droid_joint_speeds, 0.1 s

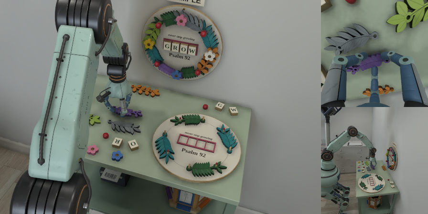R joints -10 34 96 -3 40 -28, 496 96 25, 1 0 -100, 76 65 0, 36, tips 0 -27 145, 22 12 145, -22 13 145. Torso joints 231. Base. Camera -281 -272 812, 72 19 -67, 29 -96 4

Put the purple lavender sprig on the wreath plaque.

[0.21, -0.35, 0.35, 0.02, 0.03, 0.02, 0.85, 0.000, 0.000, 0.000, 0.000, 0.000, 0.000, 0.000, 0.000, 0.000, 0.000, 0.000, 0.000, 0.00]
